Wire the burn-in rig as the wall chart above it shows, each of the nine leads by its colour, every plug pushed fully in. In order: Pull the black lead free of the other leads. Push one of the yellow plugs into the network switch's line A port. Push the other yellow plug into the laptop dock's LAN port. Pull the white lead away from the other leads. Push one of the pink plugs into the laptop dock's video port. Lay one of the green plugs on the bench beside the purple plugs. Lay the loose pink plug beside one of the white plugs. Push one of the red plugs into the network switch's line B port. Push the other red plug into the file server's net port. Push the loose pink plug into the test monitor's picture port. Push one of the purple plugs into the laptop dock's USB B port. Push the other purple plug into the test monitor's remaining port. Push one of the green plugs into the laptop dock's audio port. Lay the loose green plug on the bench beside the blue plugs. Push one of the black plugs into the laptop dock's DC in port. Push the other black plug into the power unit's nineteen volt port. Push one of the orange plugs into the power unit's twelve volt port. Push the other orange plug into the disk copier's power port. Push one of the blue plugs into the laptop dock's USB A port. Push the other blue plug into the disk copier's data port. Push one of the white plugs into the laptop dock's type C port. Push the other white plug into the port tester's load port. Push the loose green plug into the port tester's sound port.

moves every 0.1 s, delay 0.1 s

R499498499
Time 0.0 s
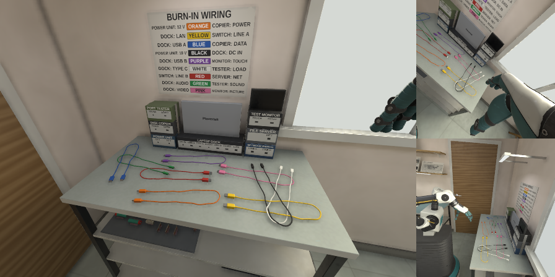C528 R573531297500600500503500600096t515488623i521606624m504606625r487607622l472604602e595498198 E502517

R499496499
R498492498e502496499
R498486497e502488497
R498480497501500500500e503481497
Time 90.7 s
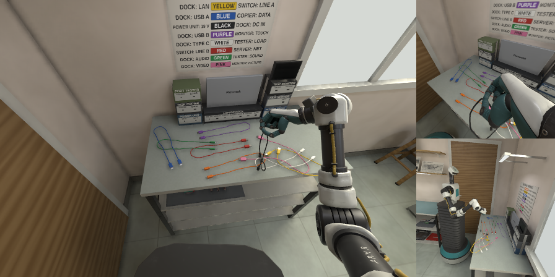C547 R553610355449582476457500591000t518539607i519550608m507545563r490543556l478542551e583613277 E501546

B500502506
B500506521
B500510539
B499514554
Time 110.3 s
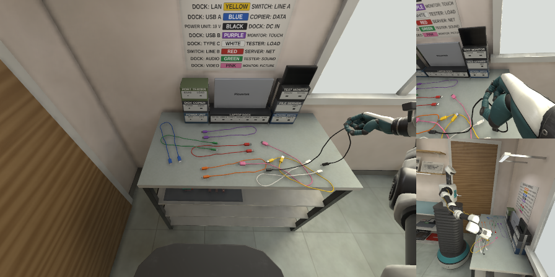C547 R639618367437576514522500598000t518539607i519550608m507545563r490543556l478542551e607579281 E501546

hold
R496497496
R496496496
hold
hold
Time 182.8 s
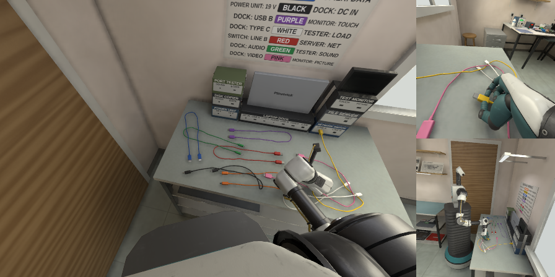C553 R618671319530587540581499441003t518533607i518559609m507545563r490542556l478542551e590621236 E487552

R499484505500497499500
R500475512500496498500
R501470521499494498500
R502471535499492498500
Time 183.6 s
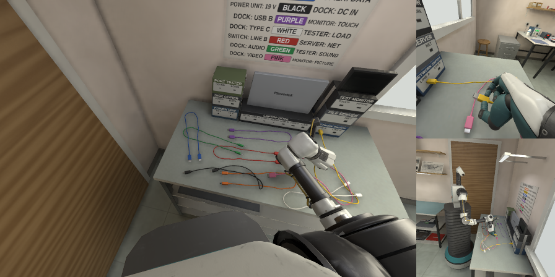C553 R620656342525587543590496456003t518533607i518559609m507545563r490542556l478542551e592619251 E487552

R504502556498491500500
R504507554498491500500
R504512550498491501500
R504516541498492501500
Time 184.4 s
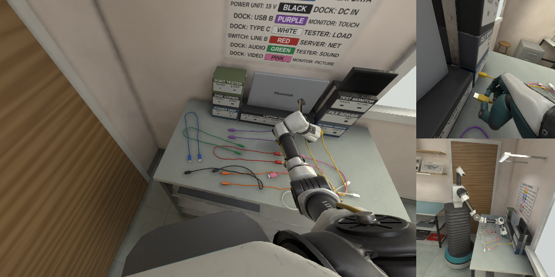C553 R624665377514590541597496476003t518534607i518559609m507545563r490542556l478542551e574617284 E487552

hold
hold
hold
hold
hold
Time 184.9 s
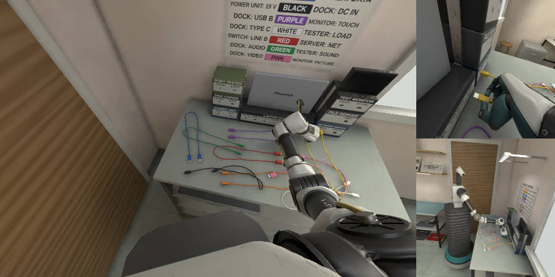C553 R624666378513590542597496478003t518533607i518559609m507545563r490542556l478542551e573617286 E487552

hold
R499497498
hold
R500498498
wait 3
R500498502
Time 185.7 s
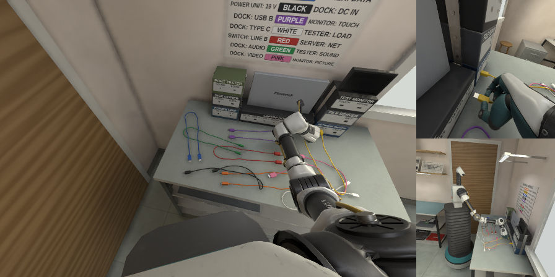C553 R624666378513590541597496478003t518533607i518559609m507545563r490542556l478542551e573617285 E487552

R501498505
R501498506499500500500
R501498505
R501498505
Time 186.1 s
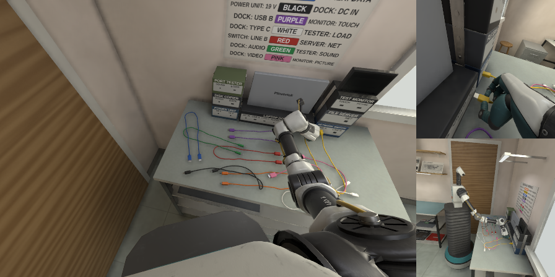C553 R625666380513590541597496478003t518533607i518559609m507545563r490542556l478542551e572616288 E487552

R500498504
hold
R499497500
hold
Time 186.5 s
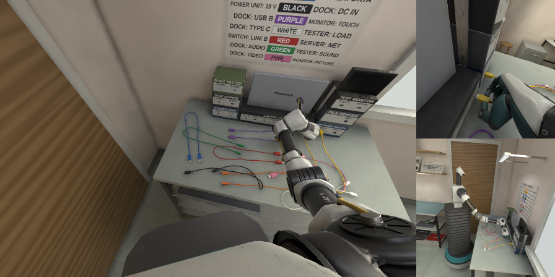C553 R625667382513590540597496478003t518534607i518559609m507545563r490542556l478542551e571614291 E487552

R499497500
hold
hold
hold
hold
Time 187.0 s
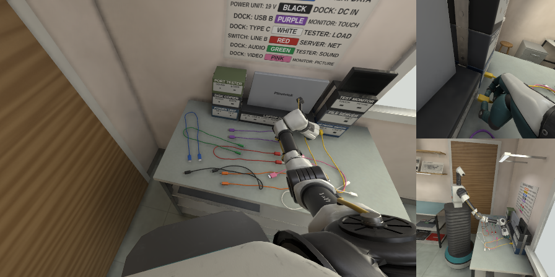C553 R625667382513590541597496477003t518534607i518559609m507545563r490542556l478542551e571614291 E487552

hold
hold
hold
hold
hold
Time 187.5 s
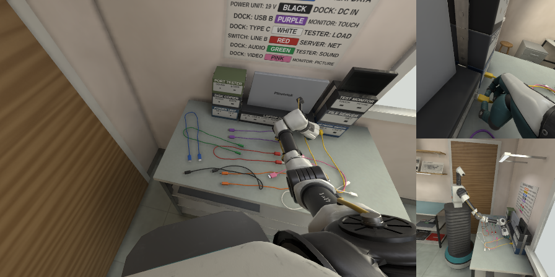C553 R625667382513590541597496477003t518534607i518559609m507545563r490542556l478542551e571614291 E487552

hold
hold
hold
hold
hold
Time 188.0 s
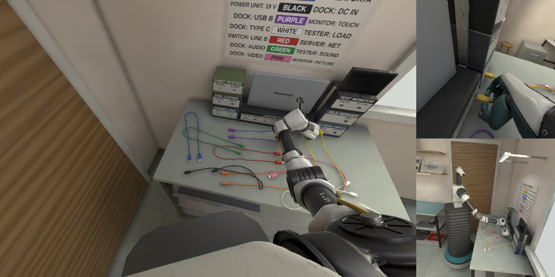C553 R625667382513590541597496477003t517534607i518559609m507545563r490542556l478542551e571614291 E487552

hold
hold
R500498502
R500498505
R500497507
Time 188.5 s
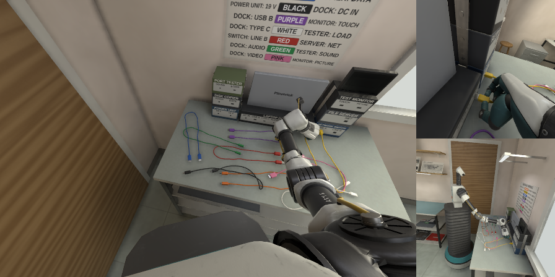C553 R625667382513590540597496477003t517534607i518559609m507545563r490542556l478542551e571614291 E487552

R500497509
R500496510
R500496512
R500496513
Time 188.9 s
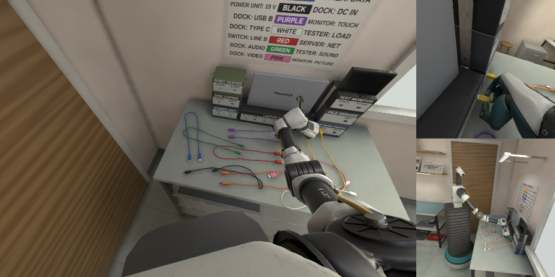C553 R626667385514591540597496477003t515535606i518559609m507545563r490542556l478542551e570612295 E487552

R500496514
hold
hold
hold
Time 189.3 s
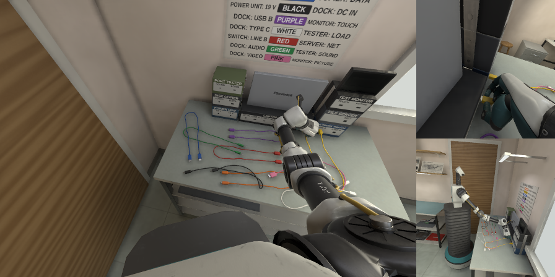C553 R627667387514591540597496477003t512535606i518560609m507545563r490542556l478542551e569608300 E487552

hold
R498497506
hold
hold
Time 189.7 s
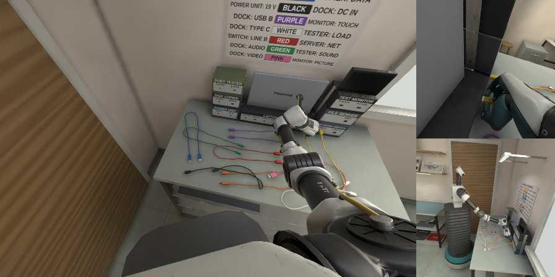C553 R627667388514591540597496477003t513534606i518560609m507545563r490542556l478542551e568608300 E487552

hold
R499497500500500500500t504514493i503484491r500501500
R499498496t501503498i501496498r500501500
R499498496t499498500i499502500r500499500
R499498496t499496500i499504500r500499500
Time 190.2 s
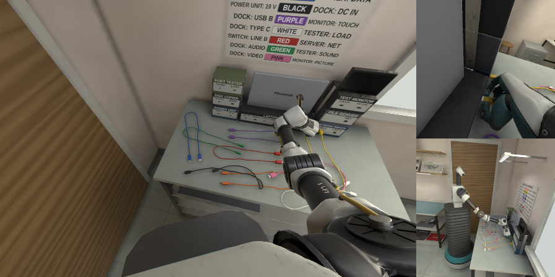C553 R627667387514590540597496477003t514535606i519559609m507545563r490542556l478542551e569609298 E487552

R497500489t499496501i499504500
R495502482t500498500
R495503480t500501500i499502500m500500501l500500501
R496502484t502501500i500500499m500499505r500499504l500499501
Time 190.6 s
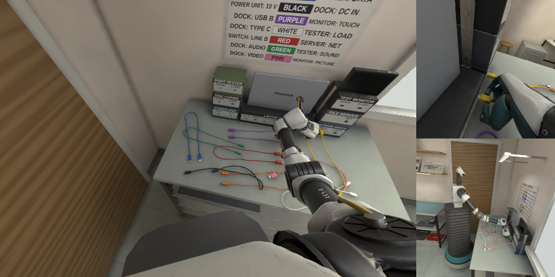C553 R626667383514591540597496477009t513530606i518564609m507545563r490541556l478542551e570613292 E487552

R497501491t503500500m500498507l501498505
Rt503500500m500498507r500499507l501497505
Rt502500500i500499499m500500506l501499505
Rt502504500i501494499m500501505r500500505l500499505
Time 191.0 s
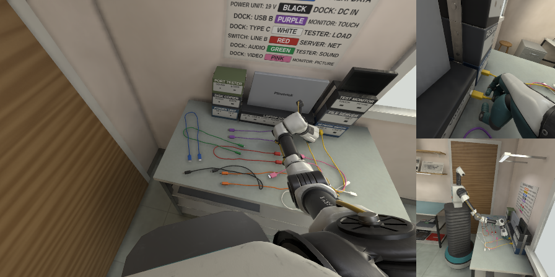C553 R625668379514590540597496477007t516531606i518564608m507543570r490540561l478540555e572616288 E487552

hold
Rt501504500i501495500
Ri500495500
Ri499500500
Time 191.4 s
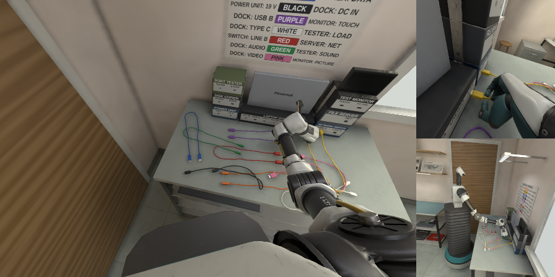C553 R625669379514591540597496477002t518535606i519559608m507544574r490540566l478539560e572616288 E487552

Rt500502500i500501500
Rt500502500
Rt500503500
Rt500503500
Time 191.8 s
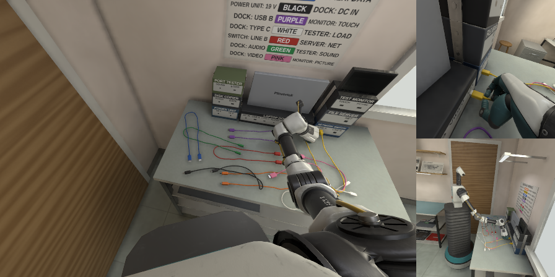C553 R625669379514591540597496477000t518537606i518558608m507544574r490540566l478539560e572616288 E487552

Rt500504500
Rt500504500
Rt500502498i500496498
Rt501510493i502488493m500500497r500500498l501501498
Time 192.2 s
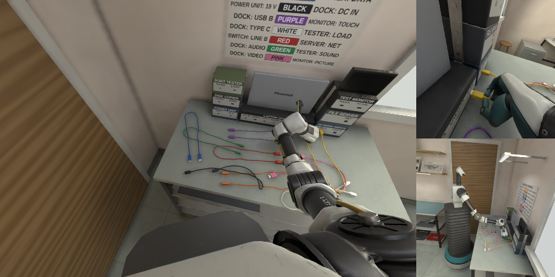C553 R625669379514591540597496477000t518541607i518559608m507544574r490540566l478539560e572616288 E487552

Rt503516488i504482489r500500497l501501497
Rt503517488i504483489m500500497r500500497
Rm500500497r500500497l501500497
Rm500500497r500500497
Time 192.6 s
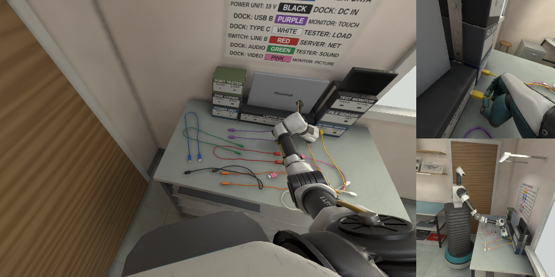C553 R625669379514591540597496477000t518542605i519555607m507544571r490540563l479540557e572616288 E487552

Rm500500497r500500497l500500498
Rt502513492i503487493m500500497r500500497l500500498
Rt501509495i502491495m500500497l500501498
Rt501507496i502492496m500500497r500501497l500501498
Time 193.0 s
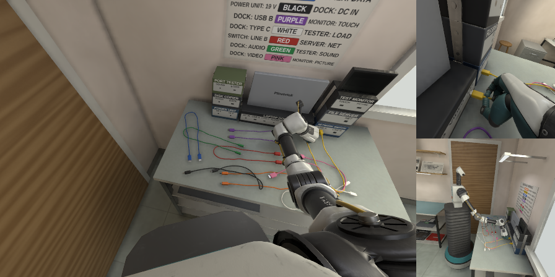C553 R625669379514591540597496477000t518542605i519555607m507544567r490540560l479540554e572616288 E487552

R498497499t501508496m500500497l500501498
R498497502m500500497l500501498
R499497505t501510494i500490494m500501498r500501499
R499496507t501511493i500489493l500501499
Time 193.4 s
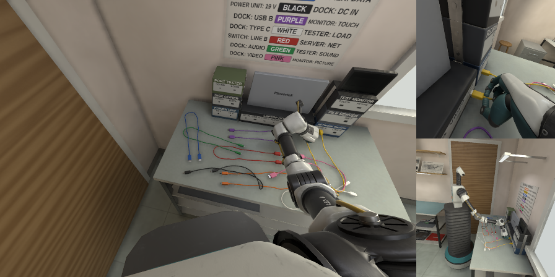C553 R625669379514591540597496477000t518541605i520556607m507544563r490541557l478541551e572616288 E487552

R499496509t502513492i502487492r500502499
R500496511t503515491i502485491
R499495512t502516490i499484490
R498495510t504518488i502482488
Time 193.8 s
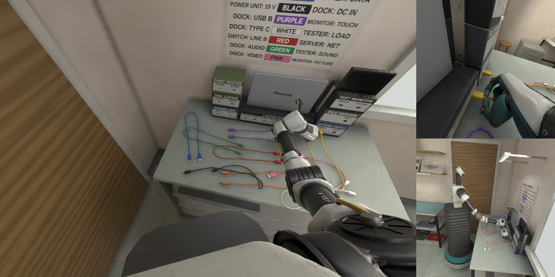C553 R625669382514591540597496476000t517542605i520556607m507545563r490543556l478542551e570614292 E487552

hold
hold
R500496508
R500496507
R500497503500500500500t504512493i503487493m500499503r499499502l500499501
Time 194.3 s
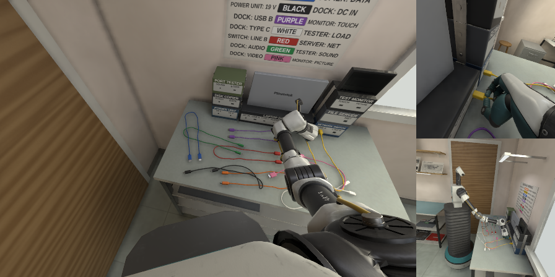C553 R625668382514591540597496476000t516542604i519556606m507545563r490543556l478542551e570614293 E487552

R500497498t502499500i500498498m500498507r500499504l501498505
R500497497t501490502i499506501m499500508r500497507l501497506
R500498497t502489502i499508501m499500507r500498507l501498506
R500497497t501490502i499508501m500500505r500499505
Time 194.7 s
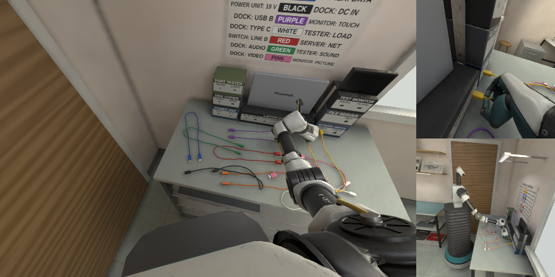C553 R625668380514591540597496476000t517540605i519556607m507543567r490542559l478540554e571615290 E487552

R499495497i500503501r500500502l500500503
R499491496t500499500m500500502r500500502
R498488496t500501499i500499500
R497483494
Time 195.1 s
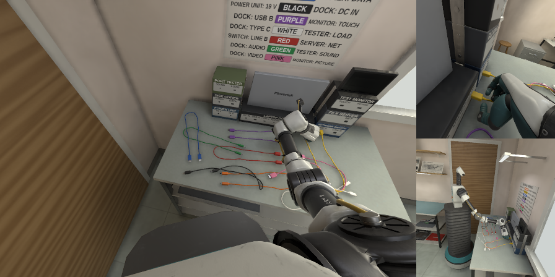C553 R625667380514591540597496476010t518529607i518564608m506543574r490540565l479539559e572615289 E487552

R497480491501500500500t500502500
R499482483504500499500t500504499i500496498m500500499r500500499l500500499
R500487475508499498500t500502500i500498500m500501500r500501500l501500500
R505492464512498497500t500505498i501495498m500500499r500500499l500501499
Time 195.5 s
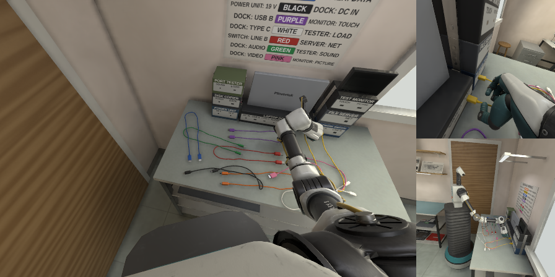C553 R624661377514590541597496476008t518531606i518563608m506543574r490540566l479539560e576618282 E487552

R511494458516497497500t500499500i500500501m500500501r500500501l500501500
R514496459517497498500t500503498i501496498m500500499r500500499l500500499
R514498465516496500500t500498501i500502501m500500501r500500501l500500501
R511499474512496501500
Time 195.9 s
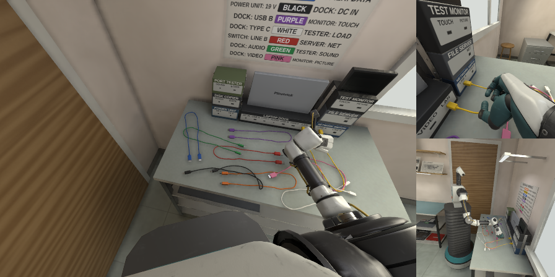C553 R628658361516578560598496478003t518534605i518560607m506543574r490540566l479539559e592618257 E487552

R507499483508497501500
R503498492
hold
hold
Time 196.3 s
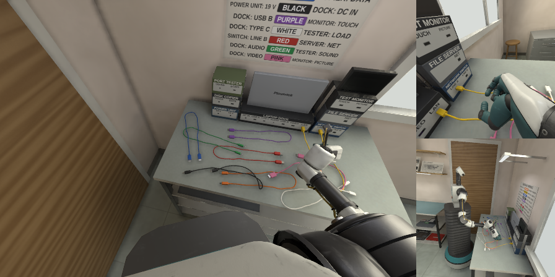C553 R632657353513570570598500482005t518533606i518561608m506543574r490540567l478539560e603610246 E487552

R499499500
hold
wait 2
R499499501
hold
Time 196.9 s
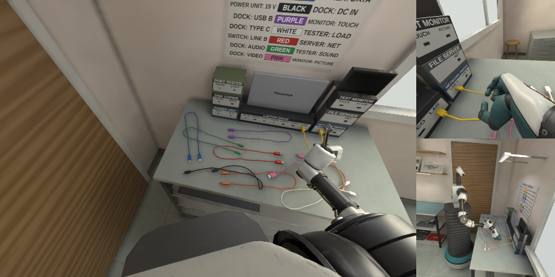C553 R632658353513570570598500482005t518533606i518562608m506543574r490540567l478539560e603610245 E487552

hold
hold
B500500498
B500500490
B500500476
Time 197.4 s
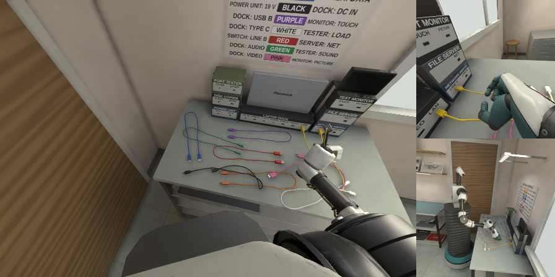C553 R632658353513570570598500482005t518533606i518562608m506543574r490540567l478539560e603610246 E487552

R499498499501500500500 B500500461
B500500449
B500500439
B500500431
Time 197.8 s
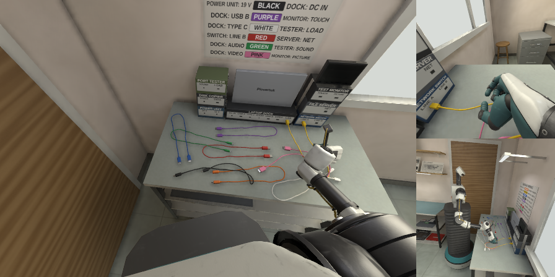C553 R632658353513570571598500482005t518533606i518562608m506543574r490540567l478539560e602610248 E487552

R499499500 B500500427
B500500426
B500500427
B500500430
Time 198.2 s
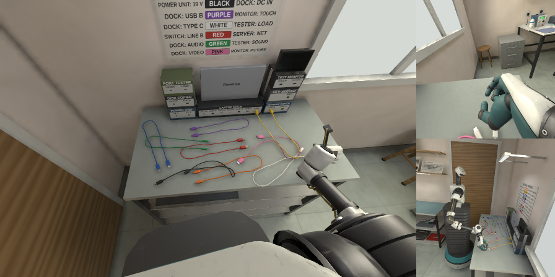C553 R632658353513569571598500482005t518533606i518562608m506543574r490540567l478539560e602610248 E487552

B500500437
B500500448
B500500460
B500500472
